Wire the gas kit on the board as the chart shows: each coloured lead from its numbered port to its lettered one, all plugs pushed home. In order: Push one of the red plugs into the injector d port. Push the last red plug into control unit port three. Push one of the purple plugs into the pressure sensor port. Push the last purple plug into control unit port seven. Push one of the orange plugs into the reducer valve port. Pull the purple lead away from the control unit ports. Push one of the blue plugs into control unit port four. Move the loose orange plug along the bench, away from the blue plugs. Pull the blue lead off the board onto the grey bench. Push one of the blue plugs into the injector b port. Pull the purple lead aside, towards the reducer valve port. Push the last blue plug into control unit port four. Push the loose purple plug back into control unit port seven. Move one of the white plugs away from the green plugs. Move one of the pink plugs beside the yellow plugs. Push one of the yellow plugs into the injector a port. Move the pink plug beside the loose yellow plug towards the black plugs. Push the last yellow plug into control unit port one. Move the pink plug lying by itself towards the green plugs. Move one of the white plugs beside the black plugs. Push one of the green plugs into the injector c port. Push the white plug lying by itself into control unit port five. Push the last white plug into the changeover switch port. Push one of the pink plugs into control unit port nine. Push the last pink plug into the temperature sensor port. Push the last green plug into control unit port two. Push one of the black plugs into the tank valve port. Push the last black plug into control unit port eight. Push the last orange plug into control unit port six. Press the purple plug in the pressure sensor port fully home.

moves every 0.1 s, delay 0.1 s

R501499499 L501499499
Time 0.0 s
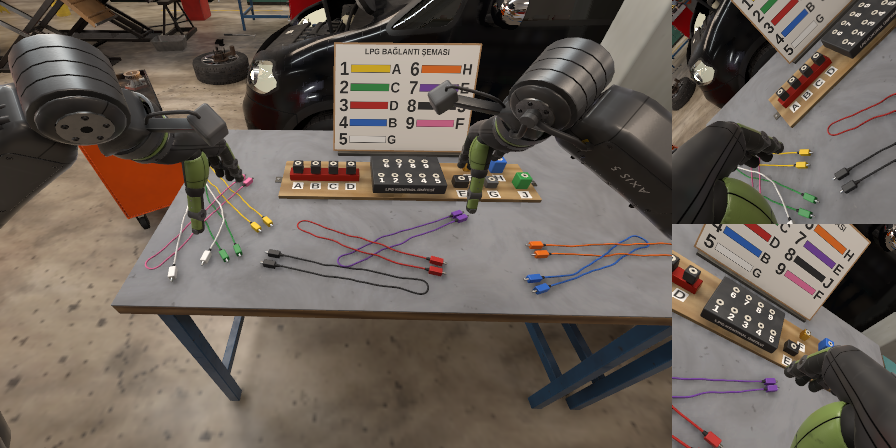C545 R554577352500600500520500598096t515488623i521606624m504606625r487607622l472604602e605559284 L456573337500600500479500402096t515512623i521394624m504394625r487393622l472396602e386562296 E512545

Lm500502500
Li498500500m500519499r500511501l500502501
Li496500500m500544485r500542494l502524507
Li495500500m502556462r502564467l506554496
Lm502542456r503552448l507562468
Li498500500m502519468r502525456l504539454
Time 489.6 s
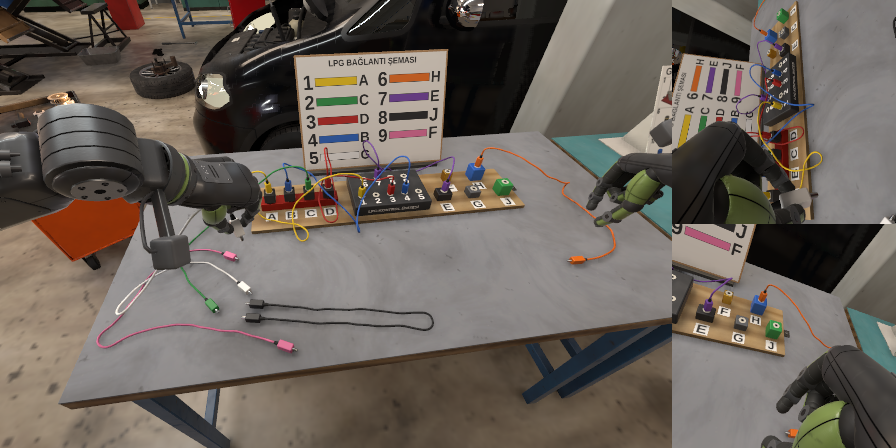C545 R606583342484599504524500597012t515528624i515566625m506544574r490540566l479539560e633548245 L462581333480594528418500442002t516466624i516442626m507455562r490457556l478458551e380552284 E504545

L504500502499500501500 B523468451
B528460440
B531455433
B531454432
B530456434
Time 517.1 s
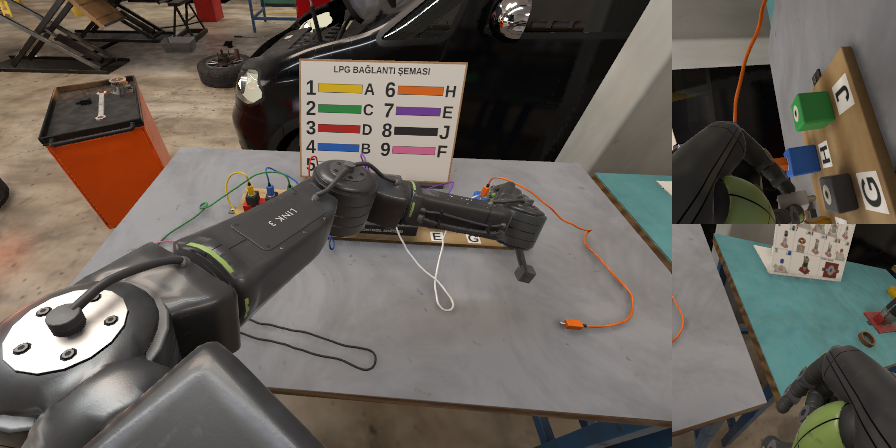C545 R650584260489599513575500566012t515528624i515566625m506544574r490540566l479539560e616548165 L583619380471564571410506457002t515466624i516443625m507455563r490458556l478458551e500570334 E539545

L499505499
L498505499
L498504500
L498503500
L499503500
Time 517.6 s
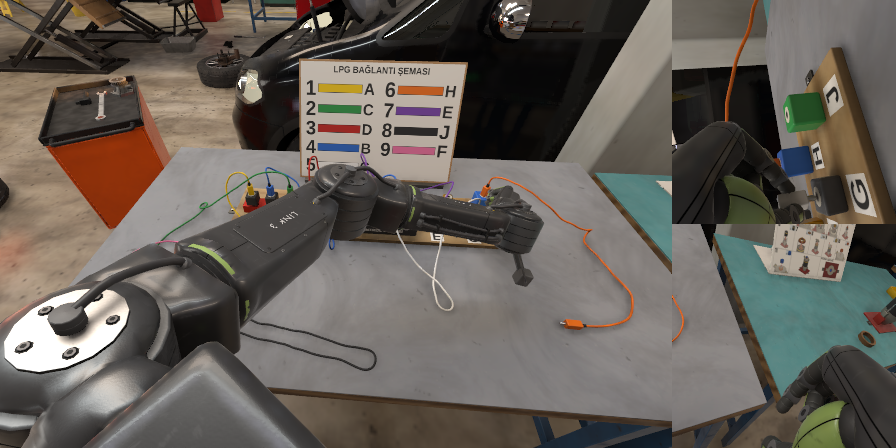C545 R650584260489599513575500566012t515528624i515566625m506544574r490540566l479539560e615548165 L583621380471564571410506457001t515465624i516443625m507455563r490457556l478458551e500571334 E539545

L499502500
hold
hold
L497502500
L497504500
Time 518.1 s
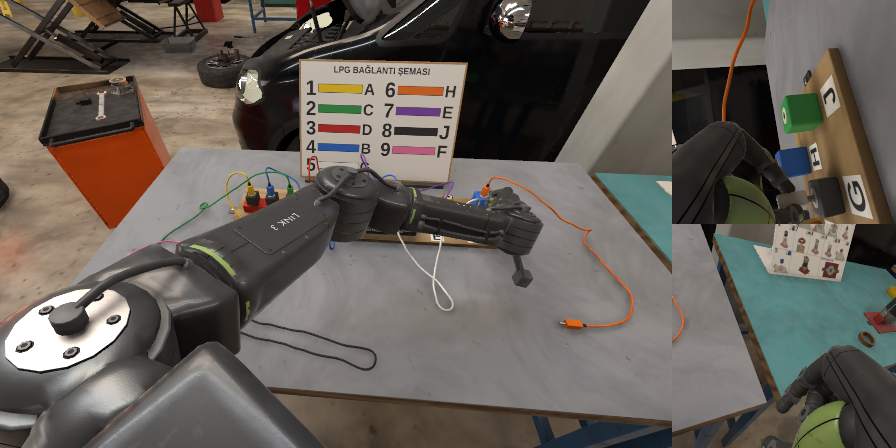C545 R650584260489599513575500566012t515528624i515566625m506544574r490540566l479539560e616548165 L583622380471563571410507457001t515465624i516443625m507455563r490457556l478458551e500571333 E539545

L496505501
L496505501
L496505501
hold
hold
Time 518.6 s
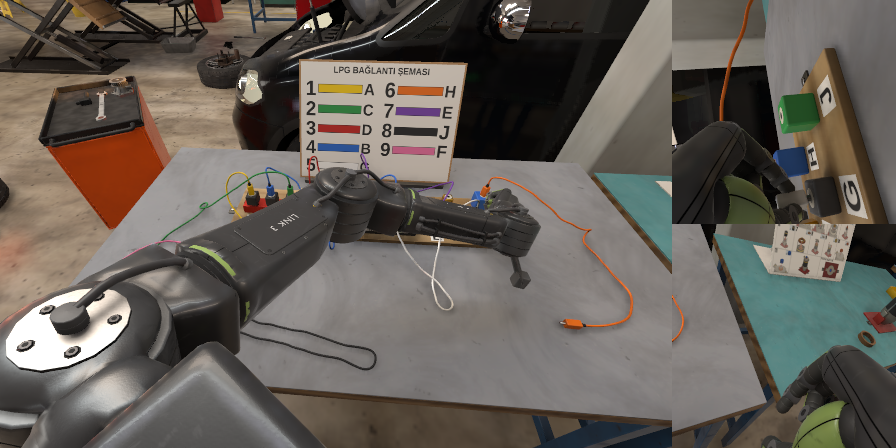C545 R650584260489599513575500566012t515528624i515566625m506544574r490540566l479539560e616548165 L583623381471563572410507458001t515465624i516443625m507455563r490457556l478458551e500572334 E539545

L496505501
L495506501
L495507501
L495507502
L495507502
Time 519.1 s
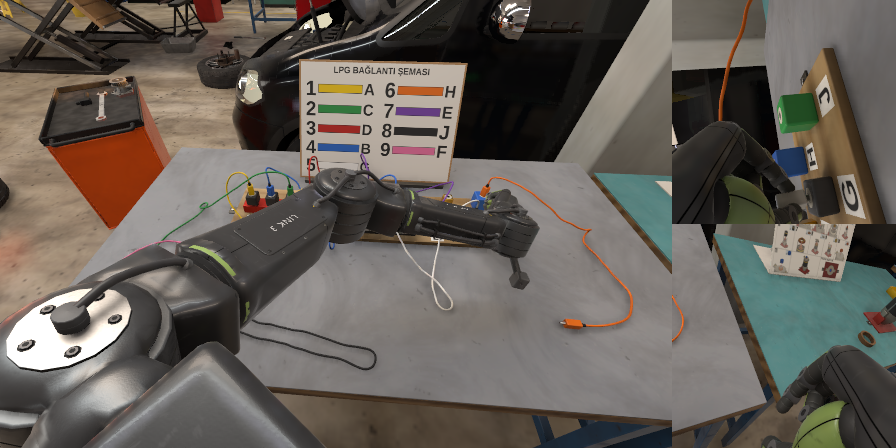C545 R650584260489599513575500566012t515528624i515566625m506544574r490540566l479539560e616548166 L582623381471563572410507458001t514464624i516442625m507455563r490457556l478458551e500572334 E539545

hold
hold
hold
L494506501
L493507502
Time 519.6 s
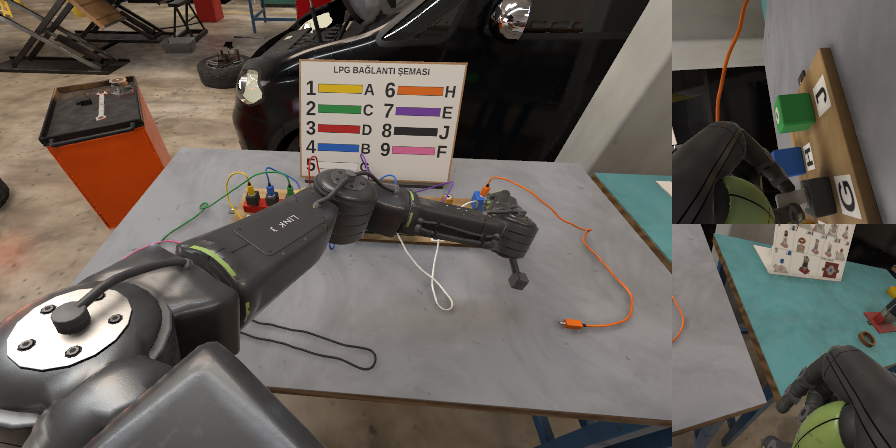C545 R650584260489599513575500566012t515528624i515566625m506544574r490540566l479539560e616548165 L582624381471563572410507458001t515464624i516442625m507455563r490457556l478458551e500573334 E539545

L493508502t506471487
L494509502
L494509503
hold
hold
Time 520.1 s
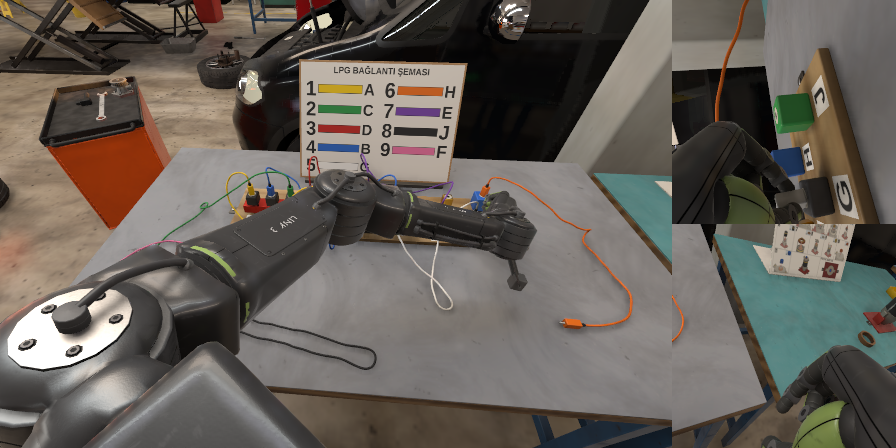C545 R650584261489599513575500566012t515528624i515566625m506544574r490540566l479539560e616548166 L582624381472563572410508458001t514464624i516442626m507455563r490457556l478458551e500573334 E539545

L496505502
L499501501
L499500501
L498499501
L498499501
L498499501
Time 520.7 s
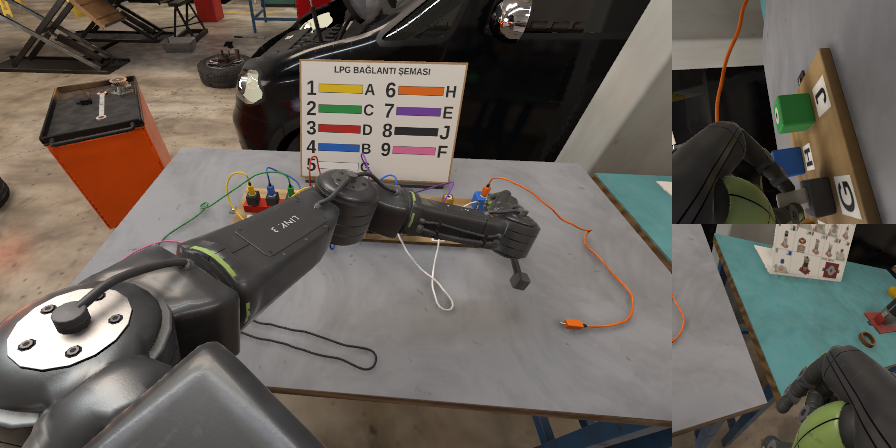C545 R650584260489599513575500566012t515528624i515566625m506544574r490540566l479539560e616548165 L583624380471564571410507457001t515464624i516442626m507455563r490457556l478458551e500573333 E539545

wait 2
Lt504477491i505523490
L497500500t501492498i501508498
Lt500501500i500499500
Lt500503500i500497500
Lt500505500i499496500
Lt500507500i499494499m500501505r500502503l500502504
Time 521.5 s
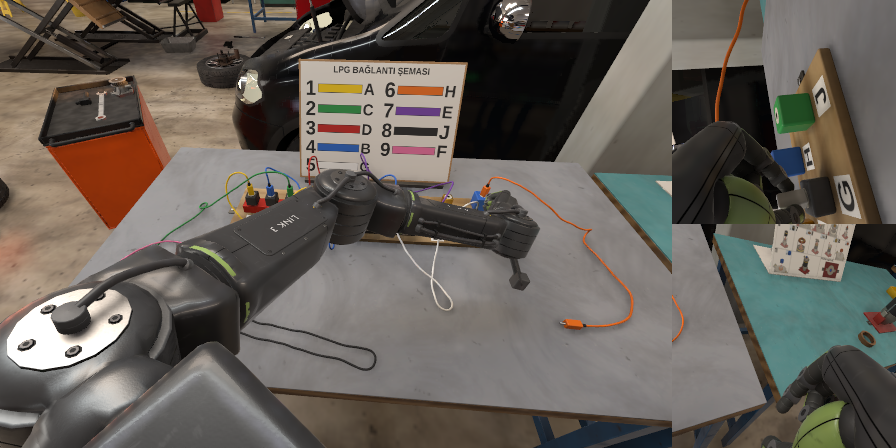C545 R650584260489599513575500566012t515528624i515566625m506544574r490540566l479539560e615548165 L582624380471564571410506457004t515466624i515439626m507455563r490457556l478458551e500573333 E539545

Lt500505500i500494499m500501504r500501503l500501503
Lt500502500i500497499m499501508r500502507l501502506
L499497499m499500504r500500504e503495500
L501494495m499499504r500500504l500500503e503495499
L503490491m500500502r500500502l500500502e504497498
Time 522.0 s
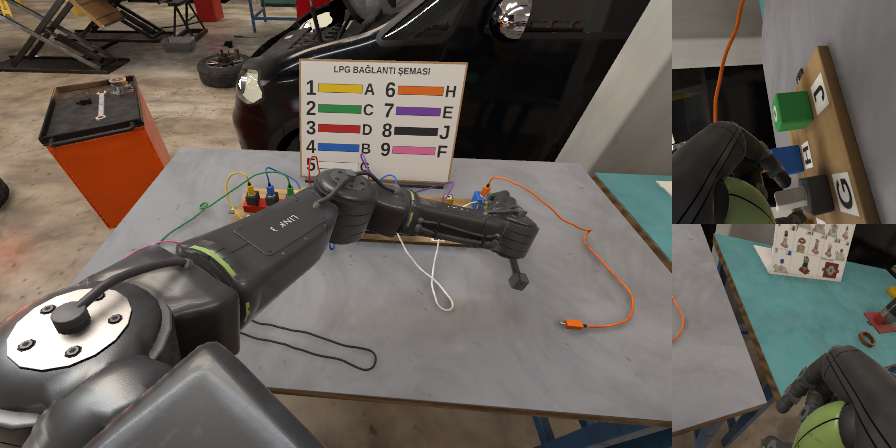C545 R650584260489599513575500566012t515528624i515566625m506544574r490540566l479539560e615548165 L582624380471564571410506457012t515472624i515433625m506456570r490459562l478460556e500572333 E539545

L504486485m500500502r500500502e506496498
L506480482m500500502e505490499
L506474482m500500502r500500501l501500501
L505470484m500500502r500501501
L503473490l501500501
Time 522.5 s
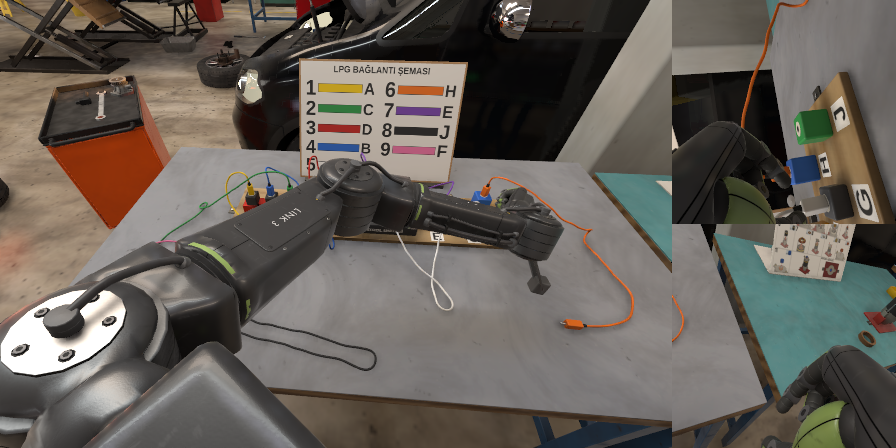C545 R650584260489599513575500566012t515528624i515566625m506544574r490540566l479539560e615548165 L585615373471563572410507457012t515472624i515433625m506456573r490459565l478461558e502568333 E539545

L500478497r500501501
L498473500497499499500
L496466501495498498500
L487468501492497496500
L475477501490496495500e479487514
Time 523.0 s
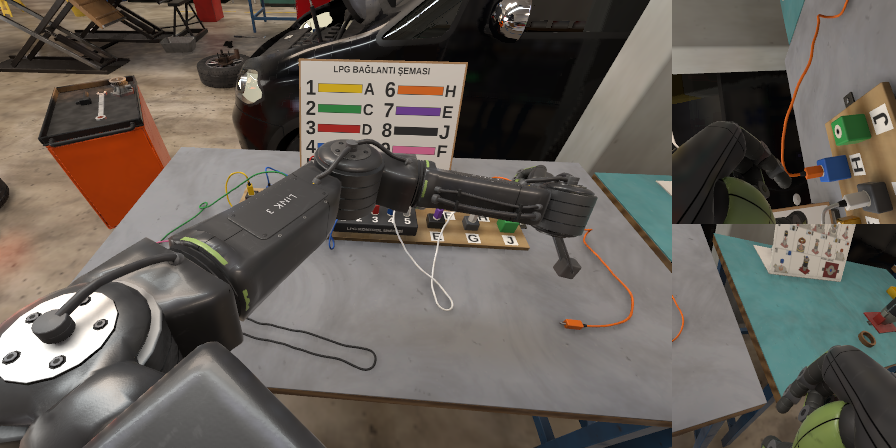C545 R650583260489599513575500566012t515528624i515566625m506544574r490540566l479539560e615548165 L586600370471567569410506456012t515472624i515433625m506457574r490460566l479461559e501561335 E539545

L461489502489496495500
L450498502489496495500
L444505502489496495500
L444504502489496494500
L444505501488495494500e445504510
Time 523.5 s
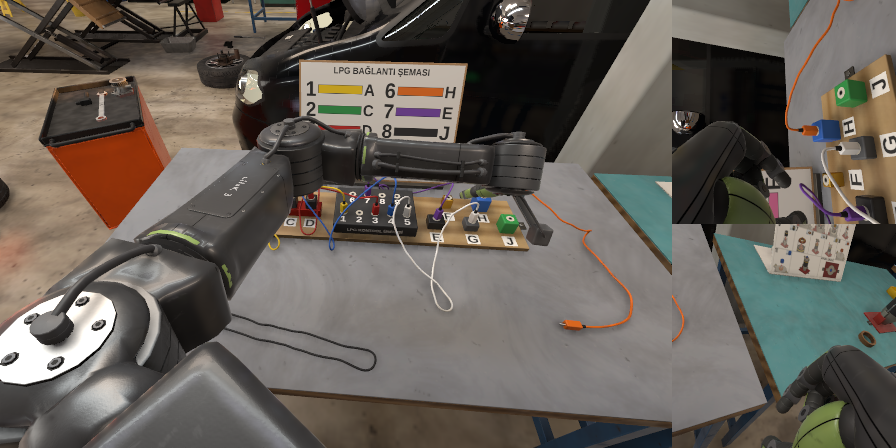C545 R650584260489599513575500566012t515528624i515566625m506544574r490540566l479539560e616548165 L565596370474581553414506449012t515472624i515433625m506457574r490460566l479461559e480560344 E539545

L444505501488495494500e443501506
L444505501489496494500
L444505501489496494500
L444506502489496494500
L444506502489496494500
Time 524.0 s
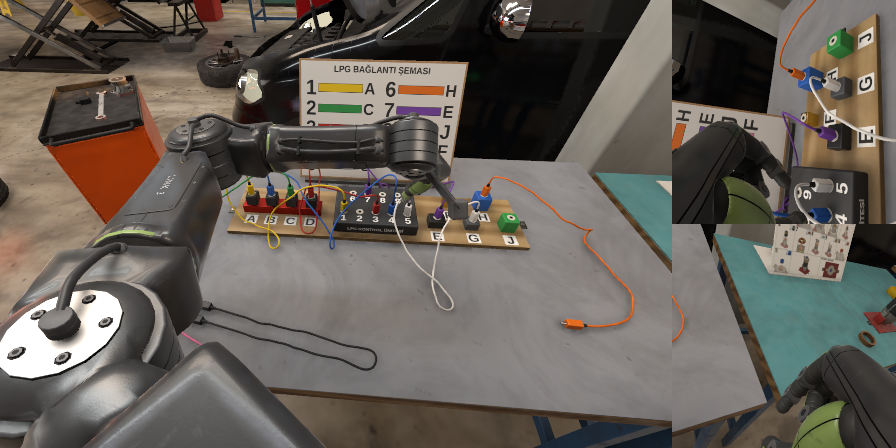C545 R650583260489599513575500566012t515528624i515566625m506544574r490540566l479539560e616548165 L536599370481593533419504442012t515472624i515433625m506457574r490460566l479461559e448561346 E539545

L444505502489496493500
L444505501490496493500
L444505501490496493500
L444505501490496493500
L444505501490496493500
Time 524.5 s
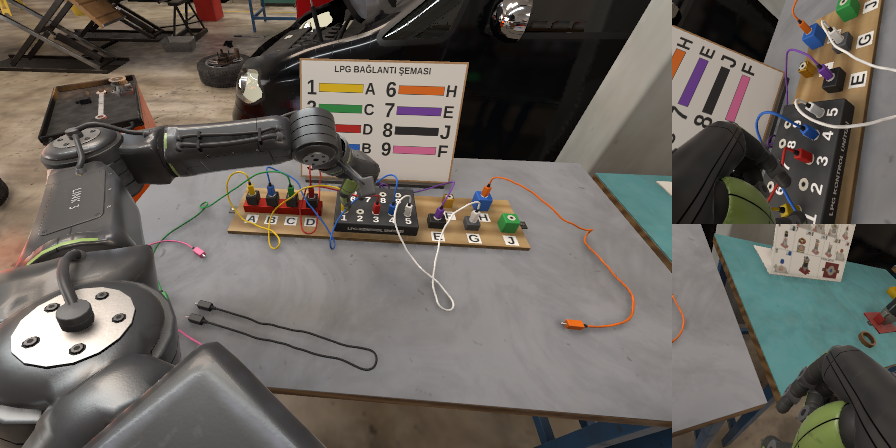C545 R650583260489599513575500566012t515528624i515566625m506544574r490540566l479539560e616548165 L506602370492599513424503435012t515472624i515433625m506457574r490460566l479461559e416558334 E539545

L445505501490497492500
L445505501490497492500
L444505501491496492500
L444505501491496492500
L444505501491496492500e480490466
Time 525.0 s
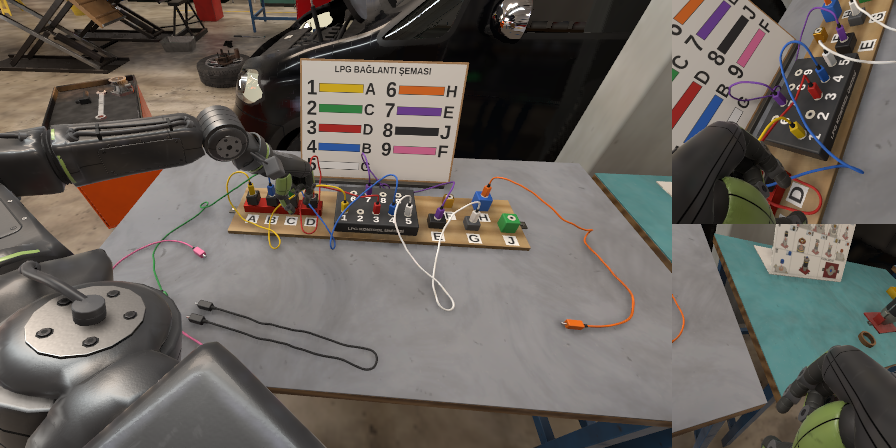C545 R650583260489599513575500566012t515528624i515566625m506544574r490540566l479539560e617548165 L477606370506600495429501430012t515472624i515433625m506457574r490460566l479461559e394547313 E539545

L444506501491497492500
L445506500491497491500
L445506500491497491500
L445506500491497491500
L445506500491497491500
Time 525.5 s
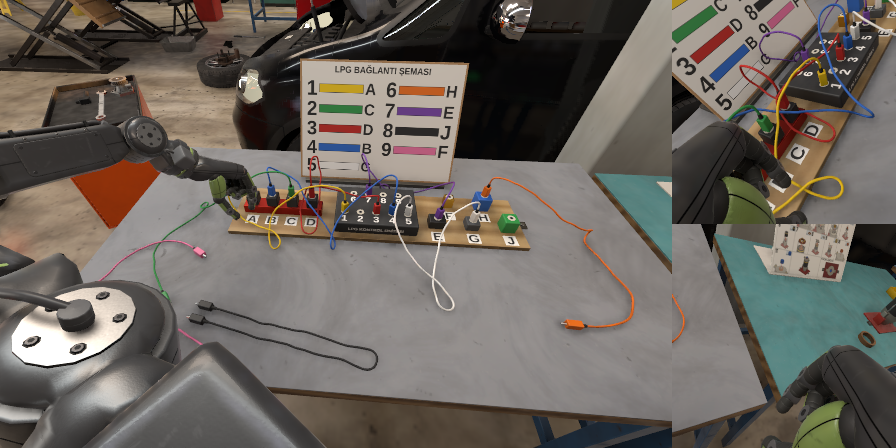C545 R650583260489599513575500566012t515528624i515566625m506544574r490540566l479539560e617548165 L447609371523595480434501425012t515472624i515433625m506457574r490460566l479461559e387545298 E539545

L446506500492497491500
L446506500492497491500
L449506500492497491500
Re500500499 L458510500492496491500e505517513
L471515500493496491500e507521514
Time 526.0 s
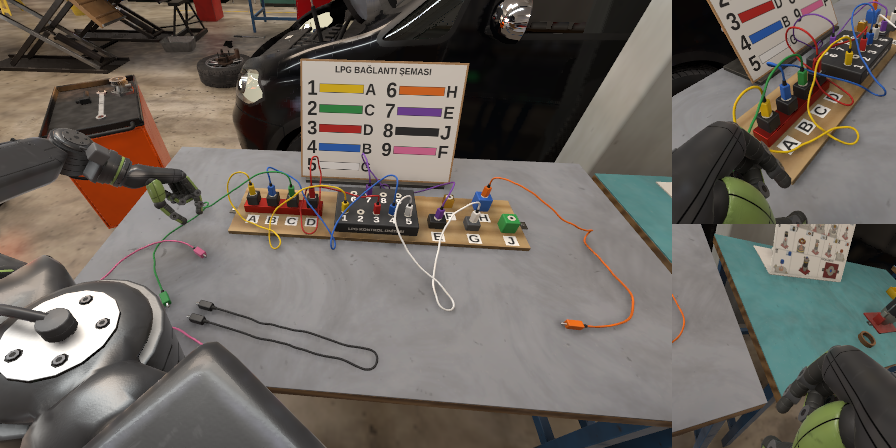C545 R650583260489599513575500566012t515528624i515566625m506544574r490540566l479539560e617548165 L418612370541585468439500421012t515472624i515433625m506457574r490460566l479461559e386550297 E539545

L486521499494498493500e508520514
L497525498496499495500e507518512
L502522498498499498500e504514506
L502515498e502508502
L501507499e501504501
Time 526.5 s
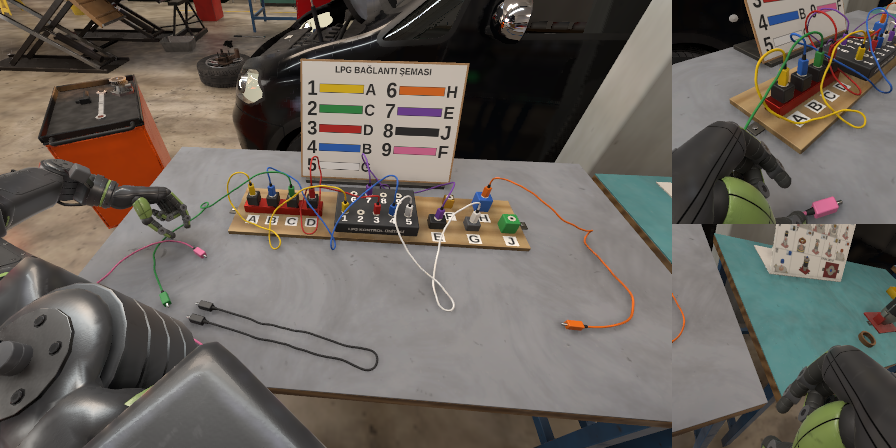C545 R650584260489599513575500566012t515528624i515566625m506544574r490540566l479539560e617548165 L411623370553576463442500418012t515472624i515433625m506457574r490460566l479461559e389560303 E539545

hold
hold
hold
hold
hold
L502499499
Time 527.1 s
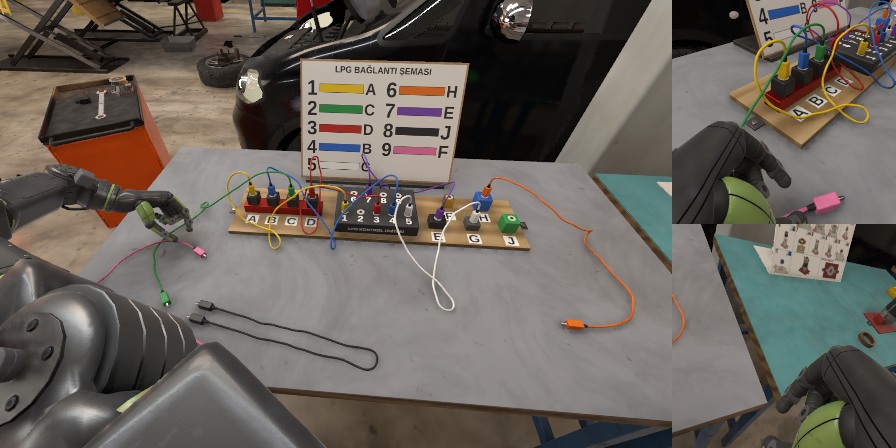C545 R650583260489599513575500566012t515528624i515566625m506544574r490540566l479539560e617548165 L411625370552577463442500418012t515472624i515433625m506457574r490460566l479461559e390561304 E539545

L503499499
hold
hold
hold
L505502496
L511505492e495510488
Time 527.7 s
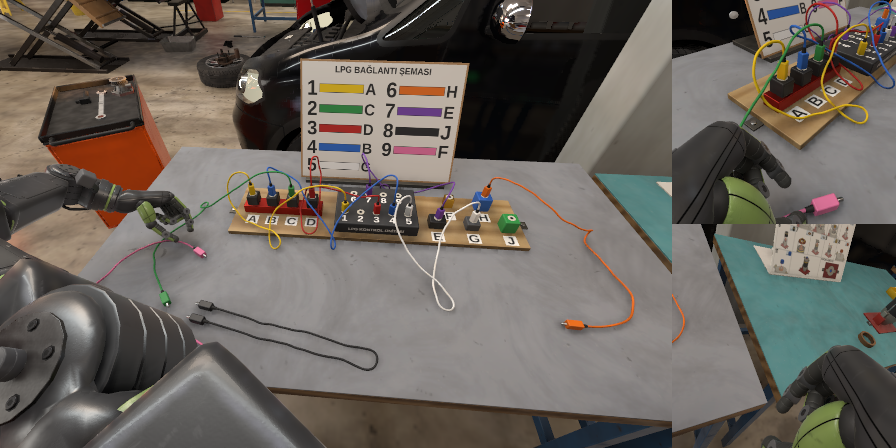C545 R650583260489599513575500566012t515528624i515566625m506544574r490540566l479539560e617548165 L412625370552577463442500418012t515472624i515433625m506457574r490460566l479461559e389561303 E539545

L513507490500499500500e494513483
L512506491e495512486
L509507493e498509488
L508508495e499509494
L507508496e500508495
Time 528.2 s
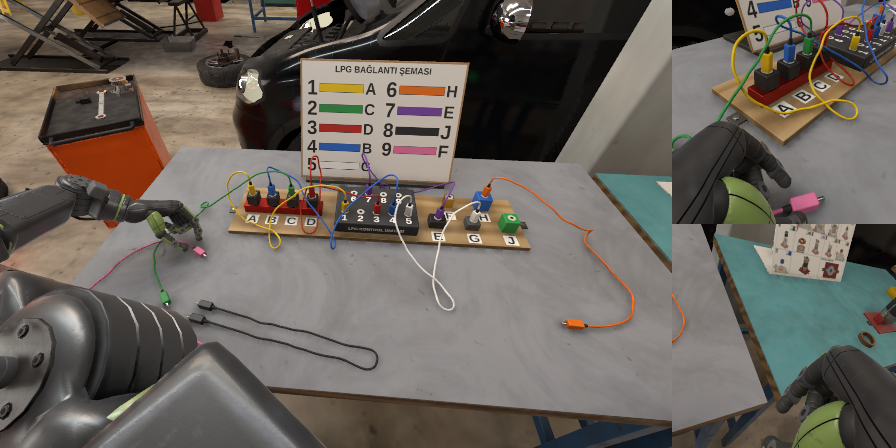C545 R650583260489599513575500566012t515528624i515566625m506544574r490540566l479539560e617548165 L417629366553577463443500418012t515472624i515433625m506457574r490460566l479461559e387566297 E539545

L506508496e500508495
L505504497e500506495
L503503498e501507496
hold
hold
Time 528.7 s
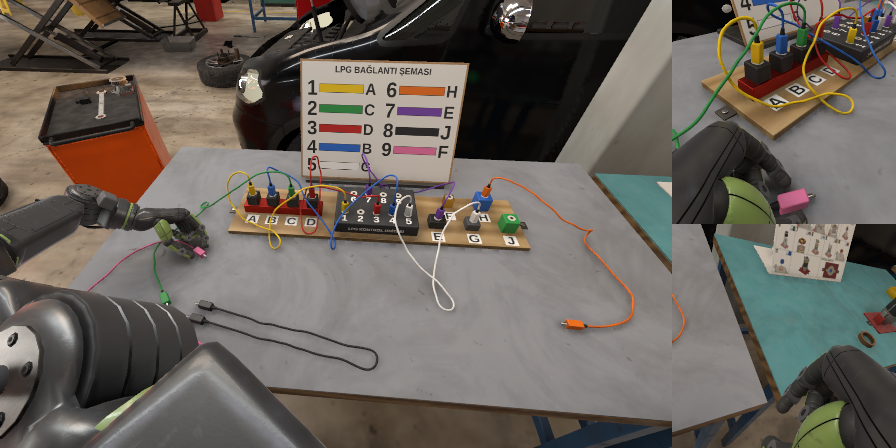C545 R650583260489599513575500566012t515528624i515566625m506544574r490540566l479539560e617548165 L420633364553577463443500418012t515472624i515433625m506457574r490460566l479461559e387570294 E539545

hold
L500499499t500496500i500503500
hold
Lt500496500
Lt500497500i500503500
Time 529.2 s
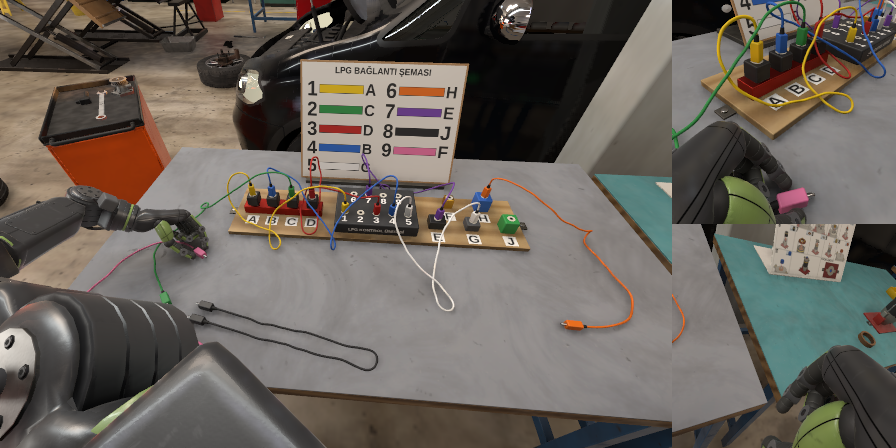C545 R650584260489599513575500566012t515528624i515566625m506544574r490540566l479539560e617548165 L420633364553577463443500418007t515468624i515436625m506457574r490460566l479461559e387571294 E539545

Lt500497500i500503500
Lt499497500i500503500
Lt499497500i500503500
Lt499496500i500504500
Lt500496499i500504499
Lt502484494i503515494m500500498r500499498l500500498
Lt504474488i505525488m500500497r500500497
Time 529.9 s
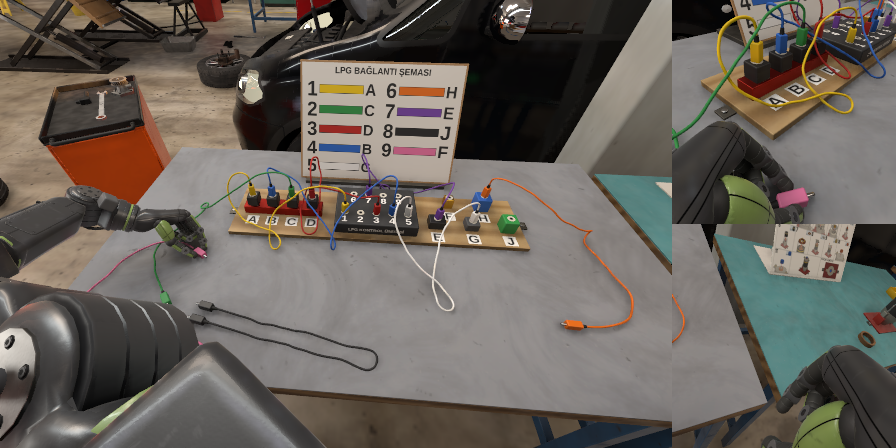C545 R650584260489599513575500566012t515528624i515566625m506544574r490540566l479539560e617548165 L420633364553577463443500418002t515465625i515439626m506456574r490460566l479461559e387571294 E539545

Lt503471486i505527487m500500497l501500497
Lt503472487i505527487m500500497r500500497
Lm500500497r500500497l501499498
Lm500500497l500500498
Lt504472487m500500497r500500497l500500498
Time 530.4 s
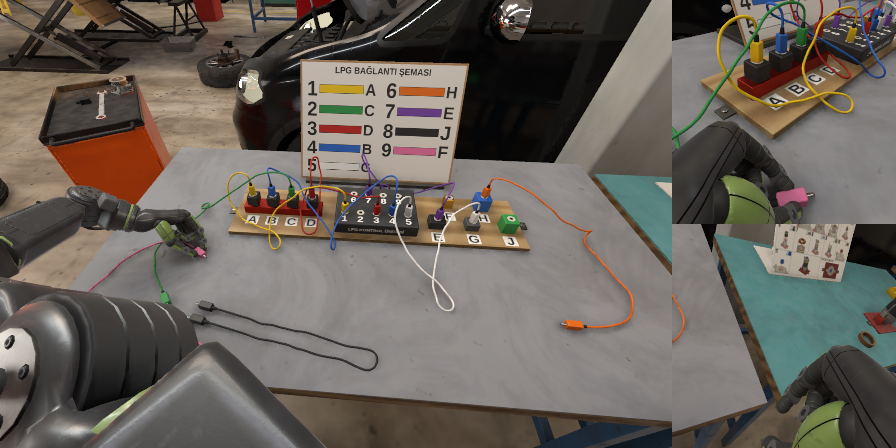C545 R650584260489599513575500566012t515528624i515566625m506544574r490540566l479539560e617548165 L420633364553577463443500418000t515463624i516440625m506456569r490460562l479460556e387571294 E539545

hold
Lt503479491i503521491m500500498l500500499
Lt501493498i501507498m500500501r500500501
Lt500501500i501499500l500500501
Lt500503500i500497500
Lt500505500i500495500
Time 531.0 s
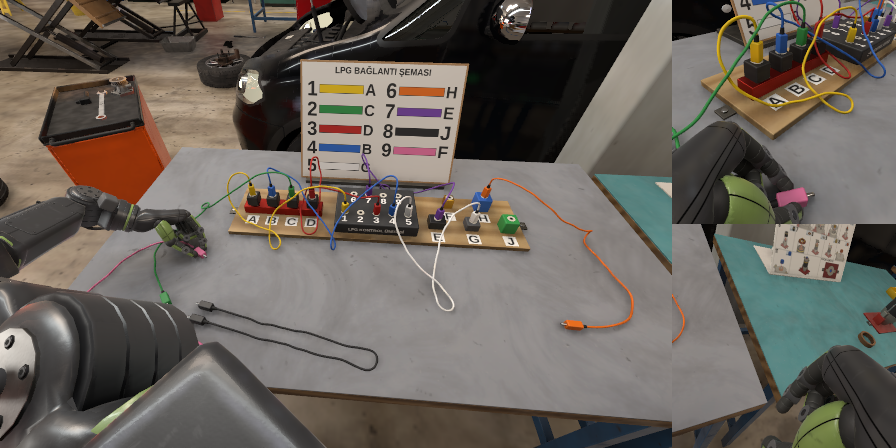C545 R650584260489599513575500566012t515528624i515566625m506544574r490540566l479539560e617548165 L420633364553577463443500418002t515464624i516439625m506456568r490460560l478460554e387571294 E539545

Lt500508500i499494500m500500502r500500502l500500502
Ll501501503
Li499499500m500499503r500500502
Lm500500502r500500502l501501502
L501500500m500500502r500500502l500500502
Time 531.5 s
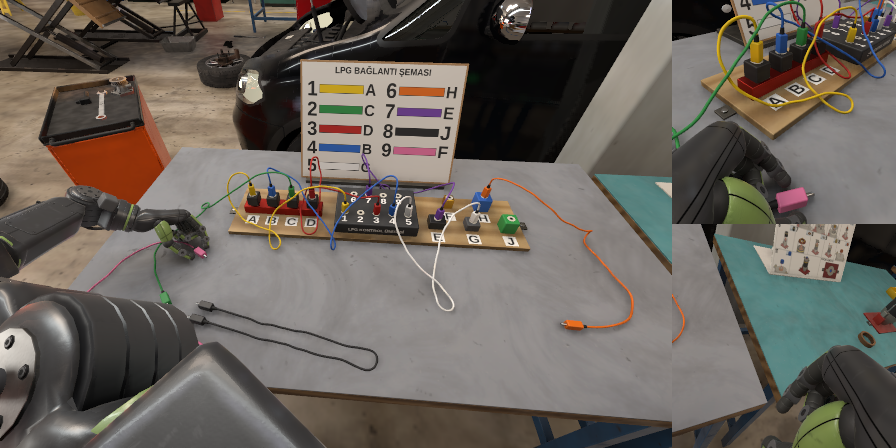C545 R650584260489599513575500566012t515528624i515566625m506544574r490540566l479539560e617548165 L420633364553577463443500418013t515473624i515433625m507456570r490460563l479461557e387571294 E539545

L501501500m500500502r500500502e501505499
L500501500m500500502r500500502
hold
Lm500500502
Lt500497500i501503500
Lt501490498i502510498m500500498r500499498l500499498
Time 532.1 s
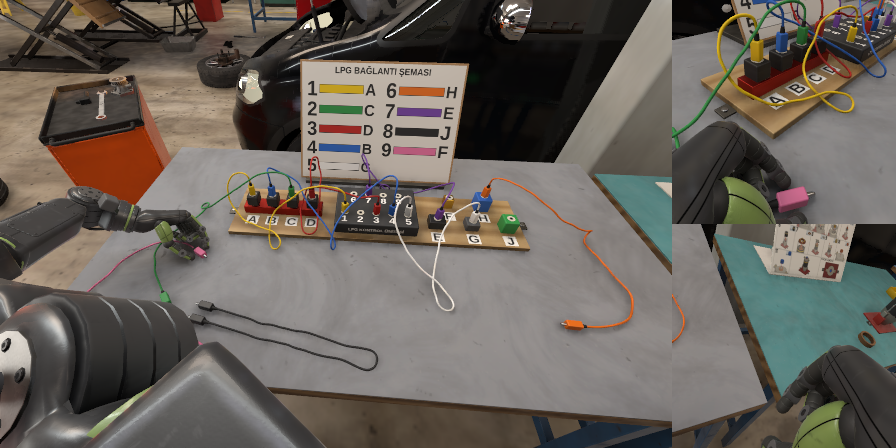C545 R650584260489599513575500566012t515528624i515566625m506544574r490540566l479539560e617548165 L420634364553577463443500418013t515473624i515433625m507456573r490460566l479461559e388572294 E539545

Lt501487497i502513497r500500497l501500497
Lt501486496i502513496m500500497r500500497l501500497
Lt500492498i501508498m500500497r500500497l501499498
Lt500491497i501509497m500500497r500500497l501500498
Lt501490497i501510497m500500497r500500497l500500498
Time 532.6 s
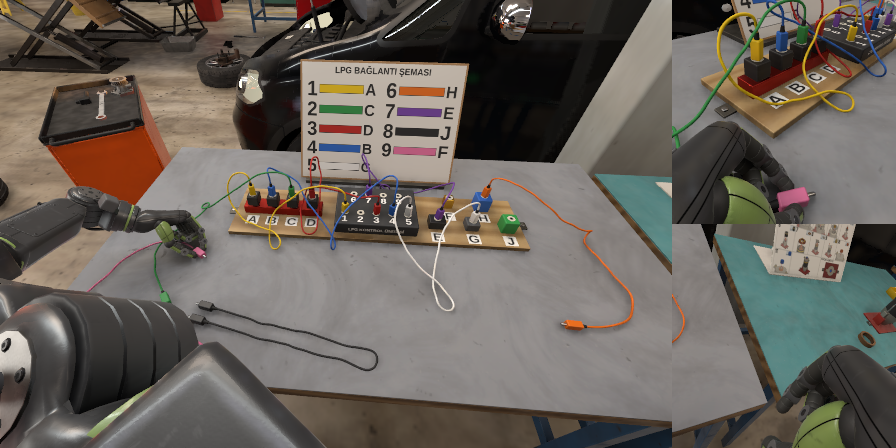C545 R650584260489599513575500566012t515528624i515566625m506544574r490540566l479539560e617548165 L420634364553577463443500418002t516465623i517441624m507456571r490460562l479461556e388572294 E539545

Lt501492498i501508498r500500498l500500498
Lt500498499i500503499m500500501r500500501l500499500
L501498500t500501500i500499500l500500501
Lt500501500
Ll500500501
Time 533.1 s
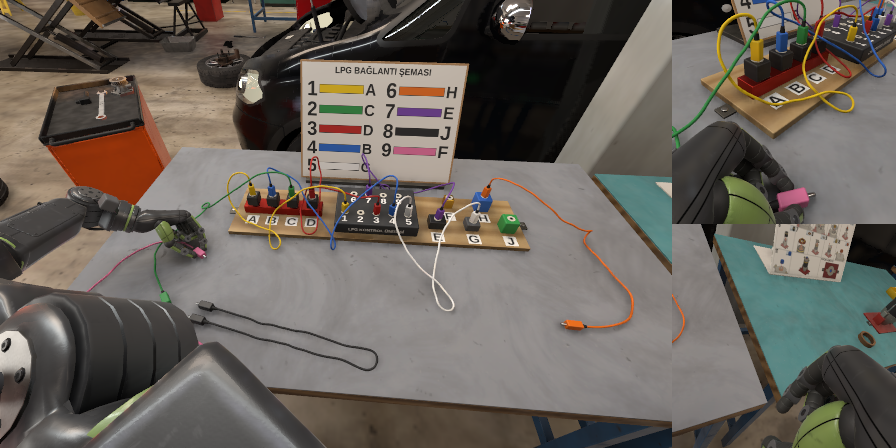C545 R650584260489599513575500566012t515528624i515566625m506544574r490540566l479539560e617548165 L420634364553577463443500418003t515466623i516440624m507456569r491460561l479460555e388572294 E539545

Lt500501501i500499501m499501505r500500505l500501505
Lt500495499i500505499m499501503r500499503l500500503
Lt501488497i501511496m500500499r499499499l500500499
Lt501484495i502516494m500500497r500500497l501500497
Lm500500497r500500497l501499498
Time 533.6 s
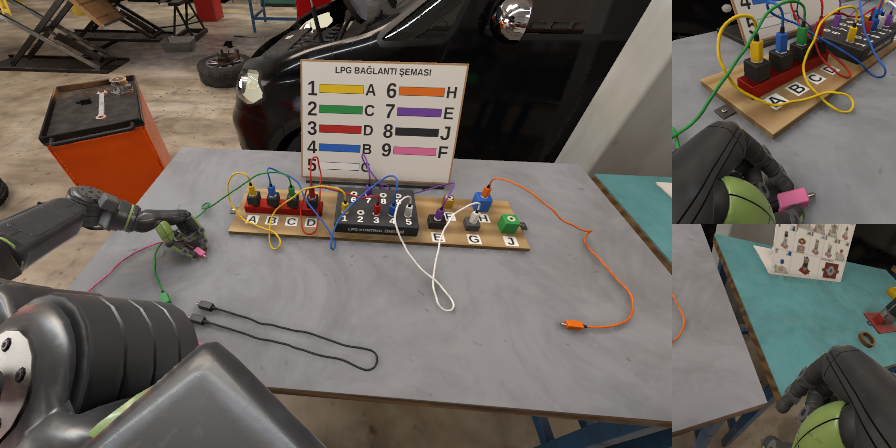C545 R650584260489599513575500566012t515528624i515566625m506544574r490540566l479539560e617548165 L420634364553577463443500418002t515466623i516441624m506457572r490459564l479461558e388572294 E539545

Lt502485495m500500497r500500497l501499498
Lt502484494i503515494m500500497l500499498
Lt502483494i503516494m500500497r500500497l500500498
Li503517494m500500497r500499497l500500498
Lt502482493i502517493m500500497l500499498
